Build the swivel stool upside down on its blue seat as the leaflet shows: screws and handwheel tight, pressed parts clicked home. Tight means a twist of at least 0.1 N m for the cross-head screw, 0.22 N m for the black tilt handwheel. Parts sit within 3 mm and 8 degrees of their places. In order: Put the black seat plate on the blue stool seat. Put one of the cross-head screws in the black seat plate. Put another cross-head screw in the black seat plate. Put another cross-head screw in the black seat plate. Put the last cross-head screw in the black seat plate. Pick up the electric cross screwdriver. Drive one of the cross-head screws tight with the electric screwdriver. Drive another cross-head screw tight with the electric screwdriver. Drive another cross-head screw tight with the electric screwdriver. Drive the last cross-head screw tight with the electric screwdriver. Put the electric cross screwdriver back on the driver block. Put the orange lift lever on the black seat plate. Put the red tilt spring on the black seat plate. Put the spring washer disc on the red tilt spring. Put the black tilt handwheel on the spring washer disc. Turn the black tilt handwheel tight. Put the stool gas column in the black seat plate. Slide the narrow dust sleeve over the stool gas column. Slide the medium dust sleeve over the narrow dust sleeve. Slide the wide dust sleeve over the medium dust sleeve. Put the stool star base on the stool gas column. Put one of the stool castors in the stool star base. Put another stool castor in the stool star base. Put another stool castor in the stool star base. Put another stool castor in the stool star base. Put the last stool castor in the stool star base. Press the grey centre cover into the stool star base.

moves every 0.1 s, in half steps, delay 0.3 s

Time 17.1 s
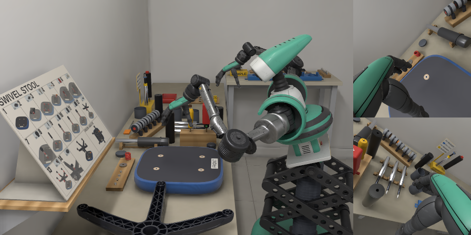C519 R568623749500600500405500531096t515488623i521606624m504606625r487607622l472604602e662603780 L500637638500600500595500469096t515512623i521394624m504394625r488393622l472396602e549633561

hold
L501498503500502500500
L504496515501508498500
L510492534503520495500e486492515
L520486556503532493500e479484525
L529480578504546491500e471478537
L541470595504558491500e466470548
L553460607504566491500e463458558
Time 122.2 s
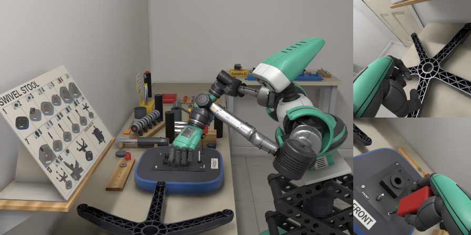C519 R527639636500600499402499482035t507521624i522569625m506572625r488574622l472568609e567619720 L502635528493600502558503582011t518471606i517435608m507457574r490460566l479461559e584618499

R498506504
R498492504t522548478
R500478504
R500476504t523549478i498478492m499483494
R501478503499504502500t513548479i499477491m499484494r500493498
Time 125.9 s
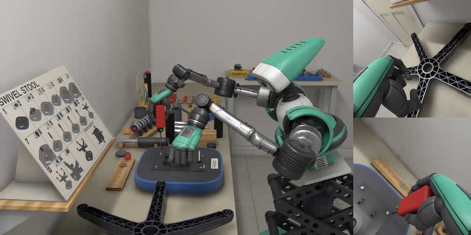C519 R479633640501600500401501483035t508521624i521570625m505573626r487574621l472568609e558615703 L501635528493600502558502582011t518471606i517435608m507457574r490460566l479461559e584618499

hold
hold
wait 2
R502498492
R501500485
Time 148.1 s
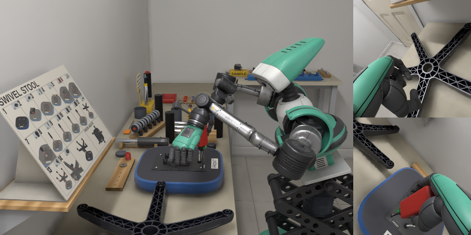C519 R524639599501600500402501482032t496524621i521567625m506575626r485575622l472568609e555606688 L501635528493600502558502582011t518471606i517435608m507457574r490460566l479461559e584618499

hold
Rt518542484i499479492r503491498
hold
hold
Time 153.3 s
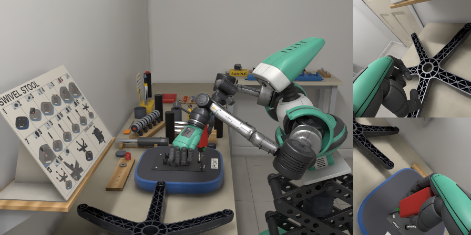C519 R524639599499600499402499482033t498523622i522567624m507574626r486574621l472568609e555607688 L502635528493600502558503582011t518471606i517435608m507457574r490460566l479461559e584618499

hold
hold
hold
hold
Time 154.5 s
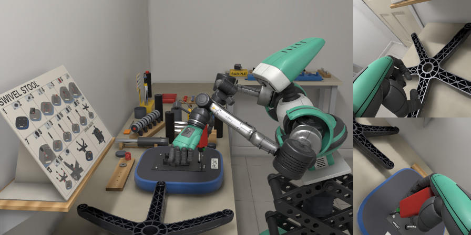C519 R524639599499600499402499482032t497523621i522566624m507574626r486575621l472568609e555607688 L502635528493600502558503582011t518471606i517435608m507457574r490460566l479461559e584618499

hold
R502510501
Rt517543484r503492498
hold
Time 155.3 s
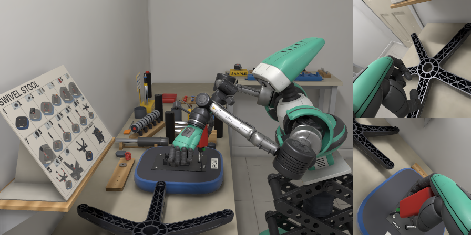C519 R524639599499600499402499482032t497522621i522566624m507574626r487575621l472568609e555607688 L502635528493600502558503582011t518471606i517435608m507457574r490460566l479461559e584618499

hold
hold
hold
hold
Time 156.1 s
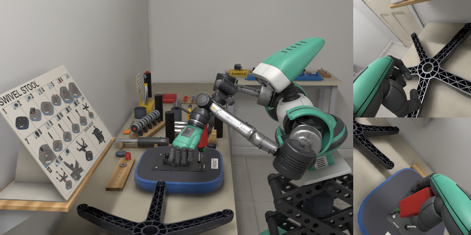C519 R524639599499600499402499482033t498522622i522566624m507574626r487574621l472568609e555607688 L502635528493600502558503582011t518471606i517435608m507457574r490460566l479461559e584618499

hold
hold
hold
hold
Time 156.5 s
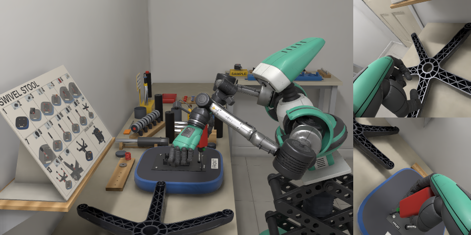C519 R524639599499600499402499482033t498522622i522566624m507574626r487574621l472568609e555607688 L502635528493600502558503582011t518471606i517435608m507457574r490460566l479461559e584618499

hold
hold
hold
hold
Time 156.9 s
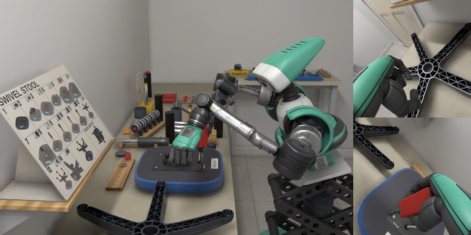C519 R524639599499600499402499482033t498522622i522566624m507574626r487574621l472568609e555607688 L502635528493600502558503582011t518471606i517435608m507457574r490460566l479461559e584618499

hold
hold
hold
hold
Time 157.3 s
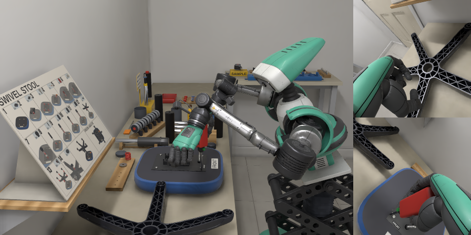C519 R524639599499600499402499482033t498522622i522566624m507574626r487574621l472568609e555607688 L502635528493600502558503582011t518471606i517435608m507457574r490460566l479461559e584618499

hold
R501492503
R501478503
R500476500
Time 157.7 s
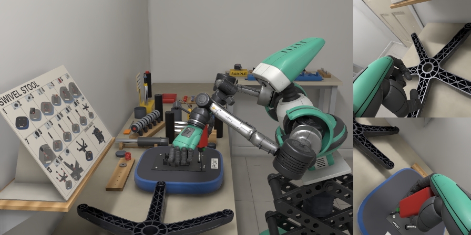C519 R524639599499600499402499482033t498522622i522566624m507574626r487574621l472568609e555607688 L502635528493600502558503582011t518471606i517435608m507457574r490460566l479461559e584618499

hold
R502496501500496500500
R502498501500492500500
R500498500500490500500
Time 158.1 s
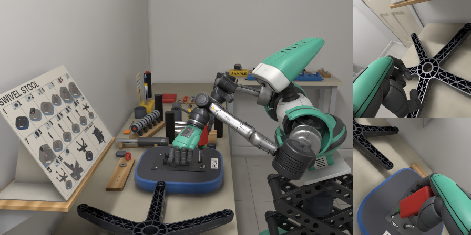C519 R524637599500600499402500482033t498522622i522566624m507574626r487574621l472568609e555606688 L501635528493600502558502582011t518471606i517435608m507457574r490460566l479461559e584618499

R500498500500488500500
R502498501500490500500
R502498501500490500500
hold
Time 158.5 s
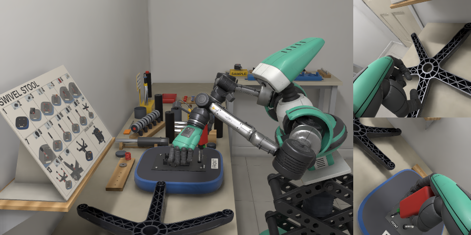C519 R524637599501600499403500478033t498522622i522566624m507574626r487574621l472568609e555606689 L501635528493600502558502582011t518471606i517435608m507457574r490460566l479461559e584618499

hold
hold
R502488501
R502478501502502501500
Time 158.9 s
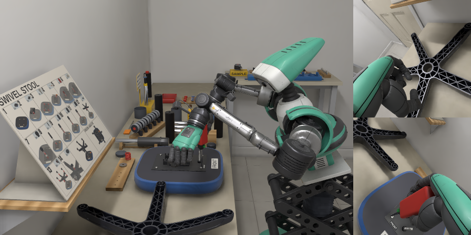C519 R524637599501600499404501471033t498522622i522566624m507574626r487574621l472568609e555607690 L501635528493600502558502582011t518471606i517435608m507457574r490460566l479461559e584618499

R500482500502506501500
R501492498499510502500
R500496500499512502500
R500496500502512501500
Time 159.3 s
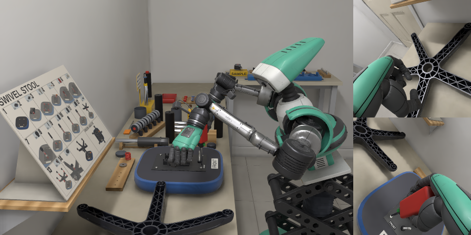C519 R524634599500600500404500472033t498522622i522566624m507574626r487574621l472568609e555606690 L501635528493600502558503582011t518471606i517435608m507457574r490460566l479461559e584618499

R501496498502510501500
R501496498502508501500
hold
R502496501500502500500
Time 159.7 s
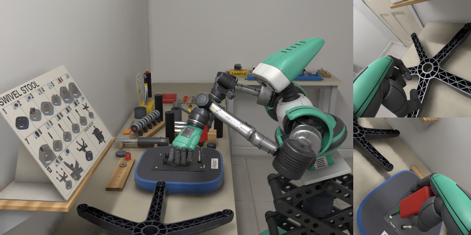C519 R524634599500600500402500480033t498522622i522566624m507574626r487574621l472568609e555605688 L501635528493600502558502582011t518471606i517435608m507457574r490460566l479461559e584618499

hold
hold
R499498502
R497502505t515544483i498478491m498484495
R497508510
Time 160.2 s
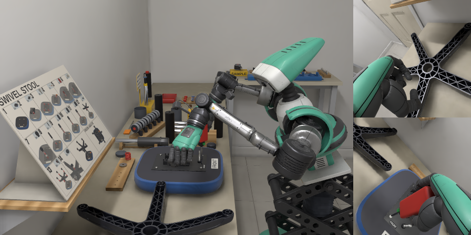C519 R524633599500600500401500483033t498522622i522566624m507574626r487574621l472568609e555604687 L501635528493600502558502582011t518471606i517435608m507457574r490460566l479461559e584618499

R499510506
R499508502
R500508500
R502508501
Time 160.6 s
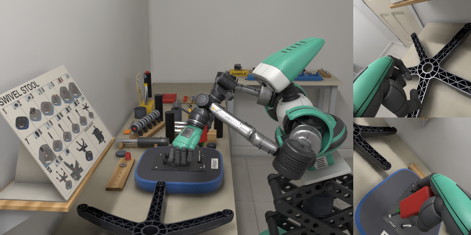C519 R523635600500600500401500483032t497523621i522566624m507574626r487575621l472568609e555605688 L501635528493600502558502582011t518471606i517435608m507457574r490460566l479461559e584618499

R502510501
R502510501
R500508500
R500510500
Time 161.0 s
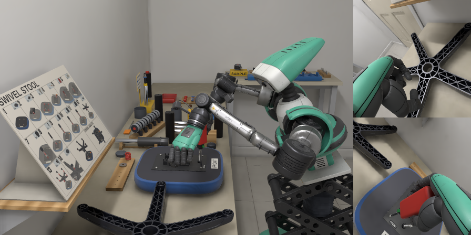C519 R523637600500600500401500483032t497523621i522566624m507574626r487575621l472568609e555607688 L501635528493600502558502582011t518471606i517435608m507457574r490460566l479461559e584618499

hold
R502510501
hold
Rt519543484r502492498
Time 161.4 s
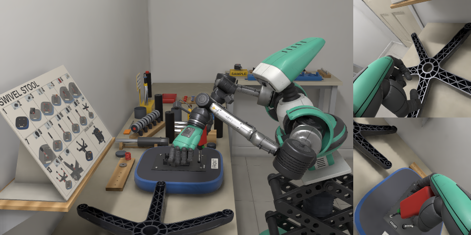C519 R523638600499600500401499483032t495523621i521566624m507574626r487575621l472568609e555607688 L502635528493600502558503582011t518471606i517435608m507457574r490460566l479461559e584618499

hold
hold
hold
hold
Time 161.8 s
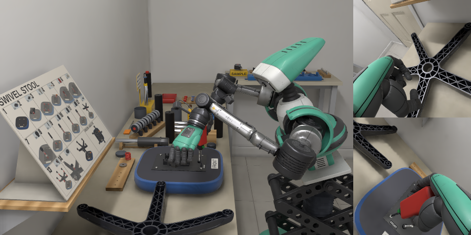C519 R523638600499600500401499483032t495523621i521566624m507574626r487575621l472568609e555607688 L502635528493600502558503582011t518471606i517435608m507457574r490460566l479461559e584618499

hold
hold
hold
R500510500
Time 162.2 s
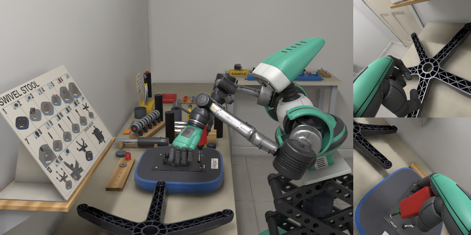C519 R523638600499600500401499483032t496523621i521566624m507574626r486575621l472568609e555607688 L502635528493600502558503582011t518471606i517435608m507457574r490460566l479461559e584618499

hold
hold
hold
Rt519544484r503493499
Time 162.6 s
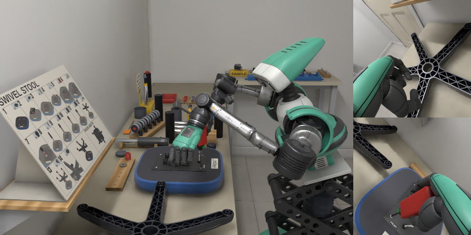C519 R523638600499600500401499483032t496523621i521566624m507574626r486575621l472568609e555607688 L502635528493600502558503582011t518471606i517435608m507457574r490460566l479461559e584618499

hold
R502508501
R502510501
hold
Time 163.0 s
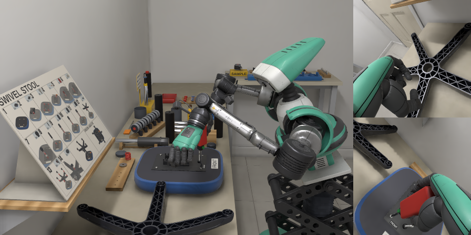C519 R523638600499600500401499483032t496523621i521566624m507574626r487575621l472568609e555607688 L502635528493600502558503582011t518471606i517435608m507457574r490460566l479461559e584618499

hold
hold
hold
hold
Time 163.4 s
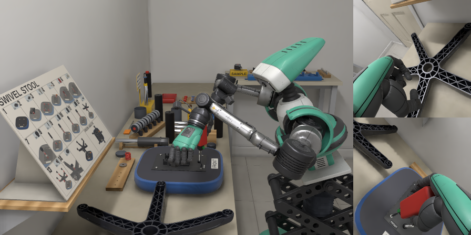C519 R523639600499600500401499483032t496523621i521566624m507574626r487575621l472568609e555607688 L502635528493600502558503582011t518471606i517435608m507457574r490460566l479461559e584618499

hold
hold
R499510502t520544483r502493499
hold
